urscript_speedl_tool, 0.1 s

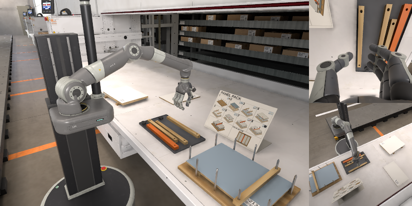R 203 592 1344, 0 100 0, -84 0 -54, 43, tips 0 -34 176, 30 32 178, 0 32 178, -30 32 178. Base. Camera 1342, -1 39 92, 100 1 0

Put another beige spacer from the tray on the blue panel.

speedl(in_tool([0.000, 0.000, 0.000, 0.00, 0.00, 0.00]), a=5)
rq_move(183)
set_thumb([0.000, 0.000, 0.000])
set_index([0.000, 0.000, 0.000])
set_middle([0.000, 0.000, 0.000])
set_ring([0.000, 0.000, 0.000])
set_base([-0.089, 0.000, 0.00])
